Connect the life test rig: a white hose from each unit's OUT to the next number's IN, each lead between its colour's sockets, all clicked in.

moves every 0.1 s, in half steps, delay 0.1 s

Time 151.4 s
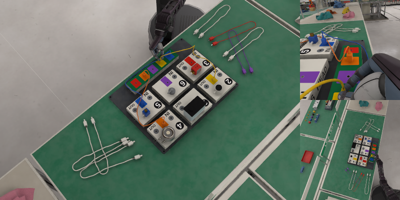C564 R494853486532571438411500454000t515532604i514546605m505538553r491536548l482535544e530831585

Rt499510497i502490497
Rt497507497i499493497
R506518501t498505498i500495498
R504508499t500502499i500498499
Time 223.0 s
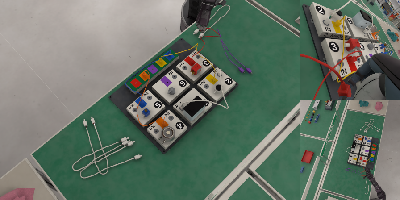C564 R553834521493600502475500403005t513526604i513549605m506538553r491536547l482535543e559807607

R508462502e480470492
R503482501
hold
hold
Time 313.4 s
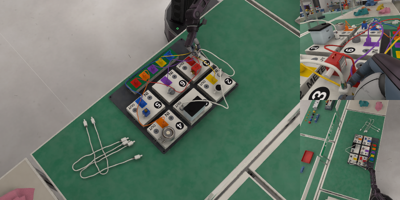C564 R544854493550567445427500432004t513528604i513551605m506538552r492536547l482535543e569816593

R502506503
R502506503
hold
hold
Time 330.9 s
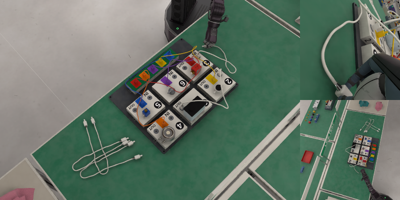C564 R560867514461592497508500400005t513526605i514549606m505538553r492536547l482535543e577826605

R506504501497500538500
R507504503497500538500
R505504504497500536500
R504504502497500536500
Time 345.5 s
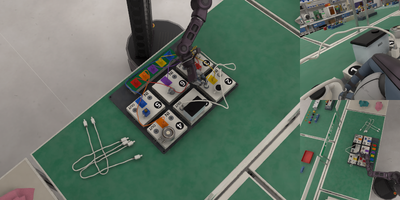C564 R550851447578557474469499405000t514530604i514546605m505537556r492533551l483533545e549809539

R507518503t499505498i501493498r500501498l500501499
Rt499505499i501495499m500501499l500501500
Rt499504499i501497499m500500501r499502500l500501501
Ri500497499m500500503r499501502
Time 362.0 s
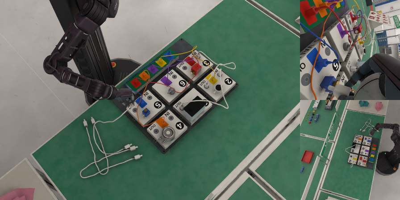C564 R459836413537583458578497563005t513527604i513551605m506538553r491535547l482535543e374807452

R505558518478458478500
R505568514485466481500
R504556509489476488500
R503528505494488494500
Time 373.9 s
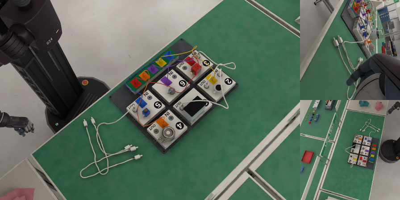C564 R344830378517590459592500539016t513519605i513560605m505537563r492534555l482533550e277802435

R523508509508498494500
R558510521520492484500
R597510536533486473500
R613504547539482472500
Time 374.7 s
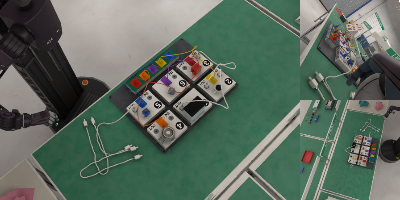C564 R377832394545589503578459547016t513519605i513560605m505537563r492534555l482533550e291813419

R609500572540474485500
R602502576539470490500
R598502581540468495500
R591500586539464500500
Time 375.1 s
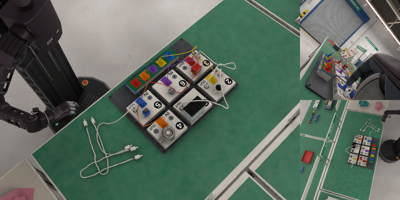C564 R399832411548580538565439547016t513519605i513560605m505537563r492534555l482533550e309821410

R586500589537462509500
R572500582531464518500e598512463
R558500575527464525500e589490452
R539500551519470535500e576478451
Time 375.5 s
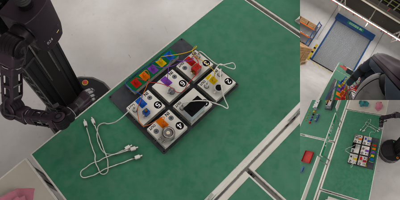C564 R414832430526570567558433547016t513519605i513560605m505537563r492534555l482533550e330824402

R525500529512476543500e564470455
R511500502504486548500e545452445
R499498474496494551500e527438441
R491500443489504551500e510430440
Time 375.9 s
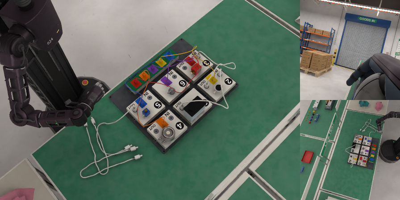C564 R418832435497568574568447551016t513519605i513560605m505537563r492534555l482533550e340818394

R484508422484512547500e499428448
R480534410482516541500e492436460
R477564405481520537500e492460477
R476582407481522529500e493486490
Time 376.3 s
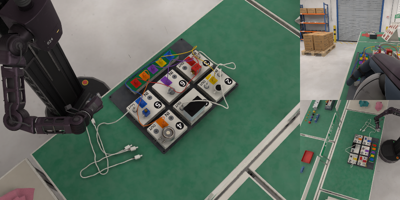C564 R414835419477570567584479550016t513519605i513560605m505537563r492534555l482533550e341804383

R477584419484520523500e498502501
R485586450490512514500e509518510
R494582484
R499552503497500499500
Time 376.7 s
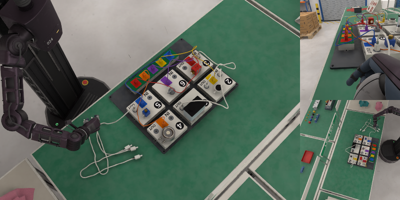C564 R410855401473572564592500539016t513519605i513560605m505537563r492534555l482533550e342806384

R501516504497500499500
R501500502
hold
hold
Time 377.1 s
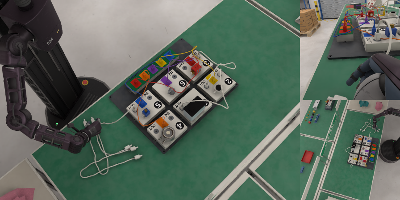C564 R410860401473573563592500539016t513519605i513560605m505537563r492534555l482533550e343807385

R500516514
R497532524497500499500
R496536519
R498528508
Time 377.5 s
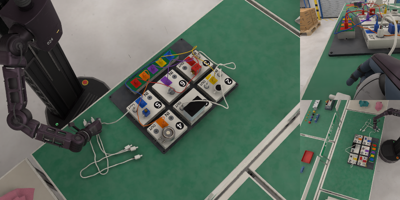C564 R409865404474574562592500539016t513519605i513560605m505537563r492534555l482533550e343809387

R499518503
R499510503
R500504500500500500500
hold
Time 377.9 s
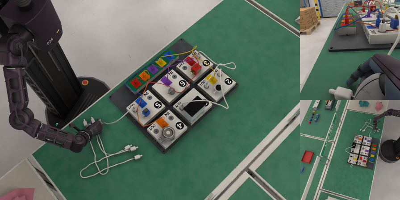C564 R409868404474574562592500539016t513519605i513560605m505537563r492534555l482533550e344811388

R501498502
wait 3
R499498503
R498498504
hold
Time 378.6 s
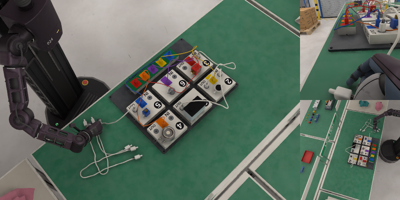C564 R409867405474574562592500539016t513519605i513560605m505537563r492534555l482533550e343810388

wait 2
Rt500505500i500496500
hold
Rt500505500i500495500
Rt500505500i500495500
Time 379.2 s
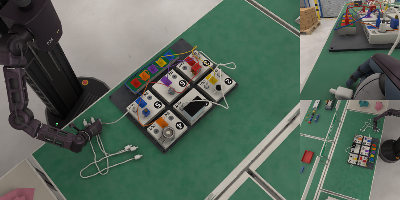C564 R409867405474574562592500539011t513523605i513556605m505537563r492534555l482533550e343810388

Rt500504500i500495500
Rt500505500i500495500
Rt500501500
Rt500505498i501495498m500500499
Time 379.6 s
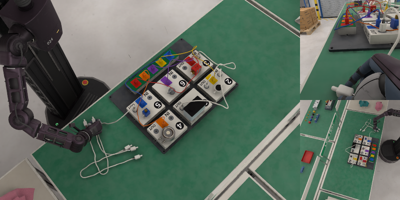C564 R409867405474574562592500539006t513526605i513552606m505537563r492534555l482533550e343810388

Rt501510497i502491497m500500497r500500498l500500498
Rt501514495i502488495
Ri502489496m500500497r500500497
Ri502488496m500500497l501500498
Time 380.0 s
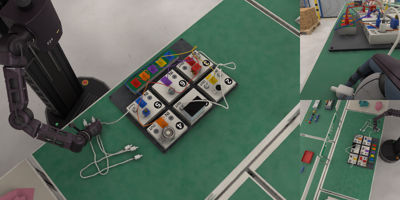C564 R409867405474574562592500539004t513527604i513551605m505537560r492534553l482533548e343810388

Rt501512496i502488496r500500498
Rm500500497r500500498l501501498
hold
R499482503m500500498r500500498l500500498
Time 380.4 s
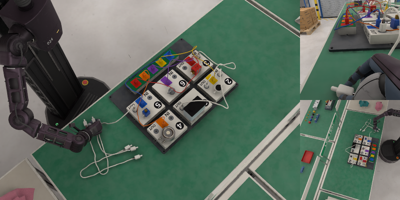C564 R409867405474574562592500539004t513528604i514552605m505537557r492534551l483533547e343810388

R499452503m500500498r500500498l500500498
R501418502499500498500
R504394502496500498500m500500498r499501498
R517386510484498494500e479440468
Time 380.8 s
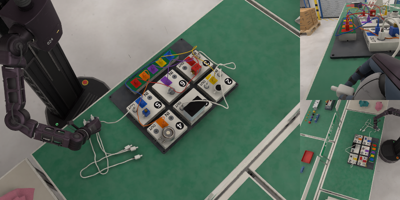C564 R409855405474574562592500539004t513528604i514552605m505537555r492534549l482534544e338804383

R538386520467498486500
R556400530456498481500m500501499r500501499l500501499
R571420537452498479500
R585448544449498479500
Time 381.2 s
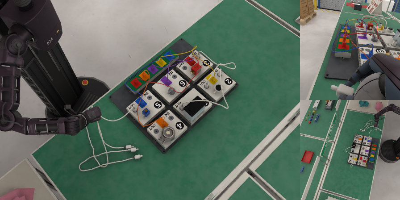C564 R418833408482590540591500540004t513528604i514552605m505538553r492535548l482534544e341794378

R593478546449498479500
R602492547448496477500
R606498549447496475500
R607500551447498475500
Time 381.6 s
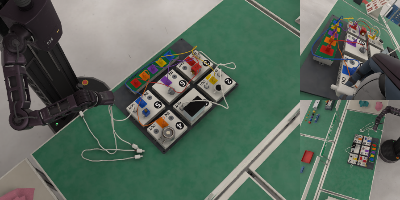C564 R439829417498600503591500542004t513528604i514552605m505538553r492535547l482535543e361797382

R604502551447498475500
R603504549447498475500
R596504546448498477500
R587508543448498477500
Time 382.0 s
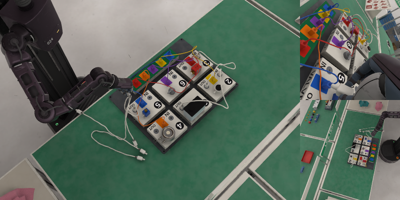C564 R459829425514595471590500544004t513528604i513552605m505538553r492535547l482535543e378800391

R577516540447496475500
R561544534451496478500
R542580523461498481500
R522600514474498486500
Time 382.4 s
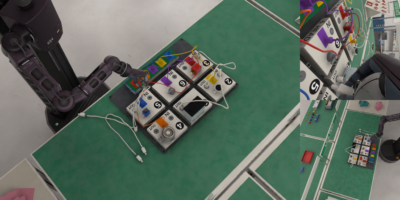C564 R476832432530575441589500545004t513528604i513552605m505538553r492535547l482535543e392803404

R506598506487498495500e492540532
R497572499e492524517
R497536499
hold
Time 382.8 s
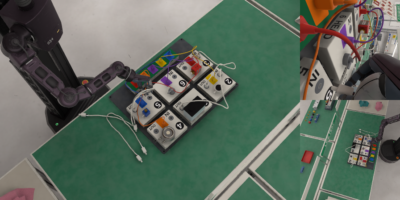C564 R480850434535565433589500546004t513528604i513552605m505538553r492535547l482535543e391812412

hold
hold
hold
hold
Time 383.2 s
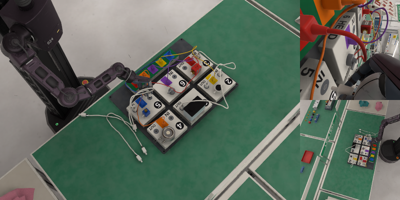C564 R480851434535565433589500546004t513528604i513552605m505538553r492535547l482535543e391812412

R498500501
hold
R498500501
hold
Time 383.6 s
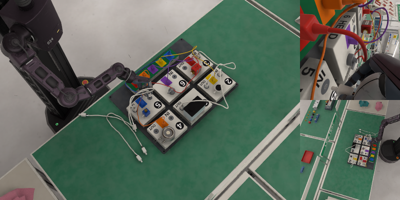C564 R480851434535565433589500546004t513528604i513552605m505538553r492535547l482535543e391812412

hold
hold
R499502503502500506500
R499506503503500512500
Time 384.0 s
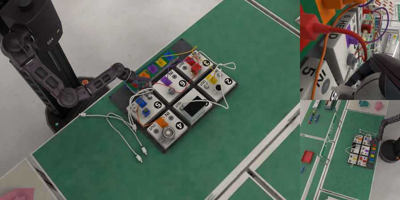C564 R479851434535565433589500546004t513528604i513552605m505538553r492535547l482535543e391811412

R501510502
R499512503
R498512501
R498508501
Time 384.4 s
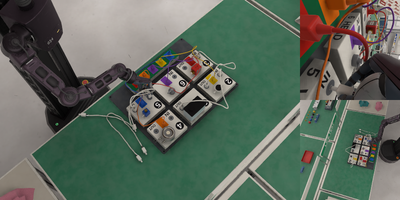C564 R479854434531568434589504546004t513528604i513552605m505538553r492535547l482535543e392812412

R499506503
R497508502
R498508501
hold
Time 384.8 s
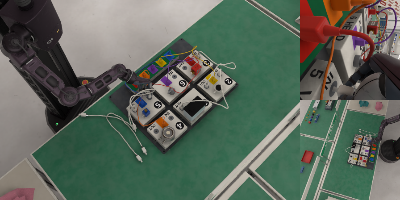C564 R479854434532568434589504546004t512528604i513552605m505538553r492535547l482535543e392812413

hold
hold
Rt503516495i503484494r500501499
R499506498t503517494i503483493
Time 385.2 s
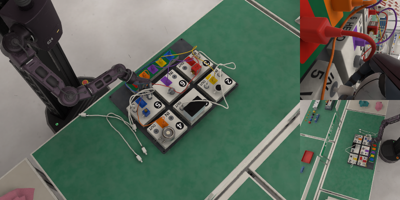C564 R479855434532568434588504546004t512528604i513552605m505538553r492535547l482535543e392812413

R498510497l500501500
R498514497499502503500
R498516497
R498518497
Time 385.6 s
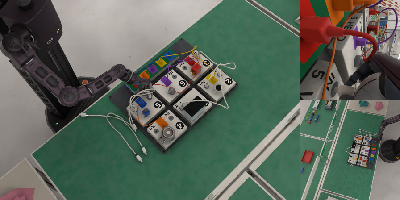C564 R479855434531568434589504546003t511529604i514552605m505538553r492536547l482535543e392812413

R496520498
R495522496
hold
hold
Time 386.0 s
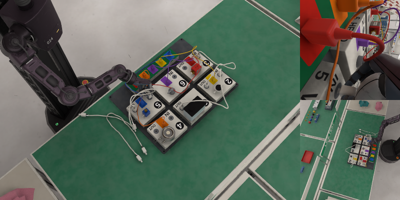C564 R479857434532568433589504546003t509530603i514552605m505538553r492536547l482536543e392813414

hold
R499506498t505513495i502484494m500499500r500500501
R498500501t505506498i501491497m500498503r500498502l501498502
R499500503t504497501i499500500m500499507r500498505l501498505
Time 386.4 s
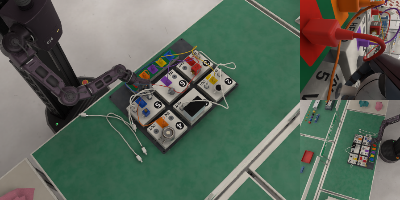C564 R479856434531568433589504546003t509529603i513552605m505537554r492535548l482535543e392813414

R499496503t503494501i499503500m500499508r500498507l500498506
R501478502500500500500t503494501i499504500l500499504
R506460501m500500504l500500503
R504468502t501498500i500501500r500500502
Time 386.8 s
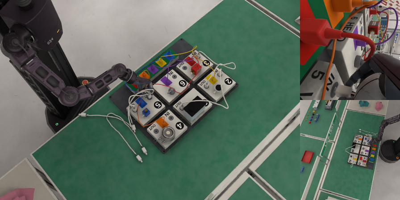C564 R480852434531568434589504546010t513523605i513556605m506536562r492533554l482533549e392811413

Rl500500501
Rt500501500
hold
R499498503
hold
Rt499505500i500496500
R497498502
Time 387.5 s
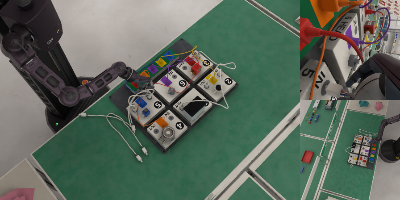C564 R480851434531568434589504546010t513523605i513556605m506536563r492533555l482533550e393811413

Ri500496500
R497498502t500504500i500496500
Rt500503500i500496500
Rt501504499i501496499
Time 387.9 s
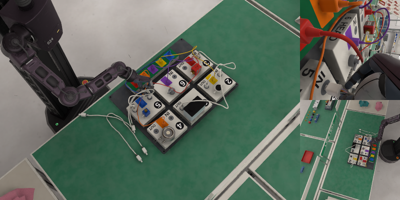C564 R479850434531568434589504546003t512528605i513551605m506536563r492533555l482533550e392811412

R500500500t502519492i503483492m500500498r500501498l500500499
R501502497t504532482i506471482m500500497r500500497l501500498
R499504498i506473484
R499508498t506535477i508467477m500500497r500500498l501500498
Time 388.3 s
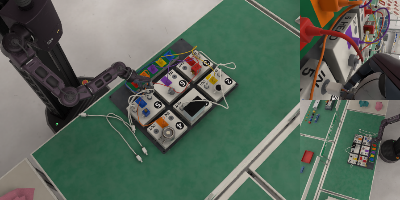C564 R480850434531568434589504546000t513533603i514548604m506537561r492534553l482533549e392811412

R497512499t507539471i509463470m500500497r500500498l500500498
R497514499t507538472r500500498
R497516499t507536475i509463473m500500497r500500498l500500498
R498518501t507533478i509463475r500500498
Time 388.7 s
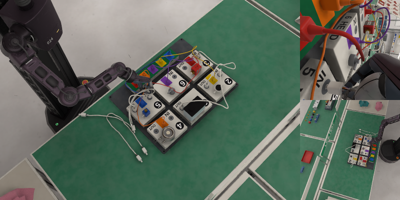C564 R479851434532568434589503546000t511537602i513550604m506537558r492534551l482533547e392811412

R498518501t508533476i509461473m500500497r500500498l500501498
hold
Rt508532478i509462474m500500498r500501498l500501498
hold
Rt508531479i509463475m500501498
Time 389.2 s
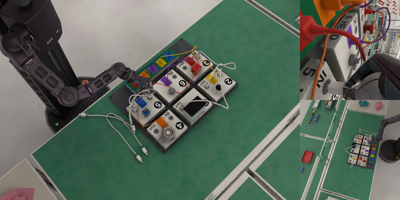C564 R480851434532567434589503546000t510537602i513550604m506537554r492534548l482534544e392811412

R497518499
R496516498i509463476r499501499l500501499
R496516493
R496516493
R496516493e498496494
R496516493t507530480r500501500
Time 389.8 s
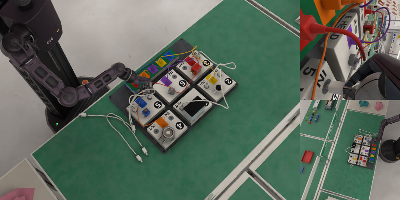C564 R479851434532567434589503546000t510537602i513551605m506538552r491535547l482535543e392811412

R496518493i508463477
R497520495t507529481i508464477
R497524495
R495528496
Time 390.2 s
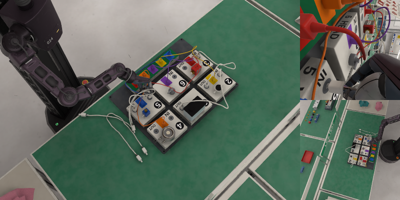C564 R479851433533567434589503546000t511538601i513551605m506538552r492536547l482535543e392811411

R495528496
hold
hold
R496524493
R494520492
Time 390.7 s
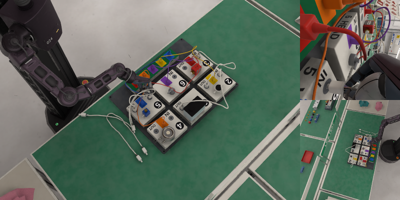C564 R479851433533567434589502546000t510538601i513551605m506538552r492536547l482535543e392811412

R493518490
R492518488
hold
R496518493
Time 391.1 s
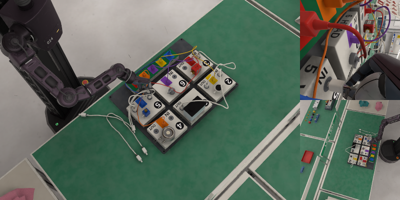C564 R479851433533567434589502546000t512538601i513551605m506538552r492536547l482535543e391811411

R497520495
R497524495
R497528495
R497530495
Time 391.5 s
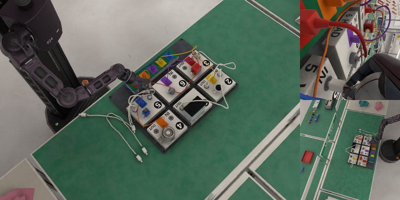C564 R479852432532567434589503546000t512538601i513551605m506538552r492536547l482535543e391811411

R498524497
hold
hold
R499512506t506525484i508466480m500500501l500500501
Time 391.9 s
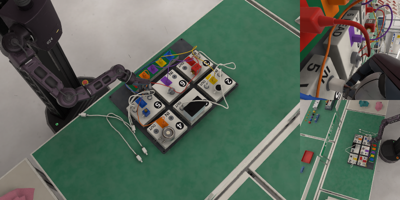C564 R479852432533567434589502546000t511538601i513551605m506538552r492536547l482535543e391811411

R503504512t503510495i503481492m500500503r500498502
R505498514t501489502i500501499m500499507r500499505l501498504
R502492513t500483503i499509501r500498507l501498506
R494480523t500483502i499512501r500499506
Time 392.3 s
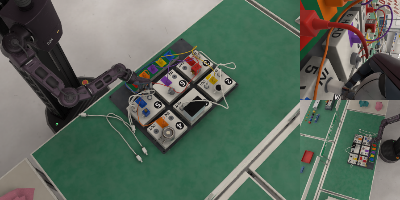C564 R480852433531568434589504546000t512532603i513550604m506537557r492534550l482534545e392811412

R485466534
R474450547t500496500i500503500m499500502r500500502
R463438552504500499500l500500501
R445434532522500493500
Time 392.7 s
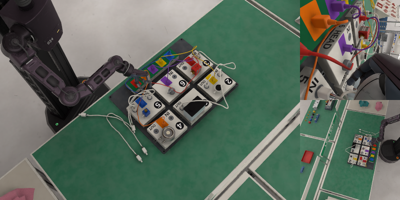C564 R474842442531569435589503546017t512518604i513560605m505537561r492534555l482533549e393810412

R433436504540498488500m500500502e444500439
R421446472546498486500t500501500e415498420
R415458449542498486500e395494416
R411472432526500492500e386484420
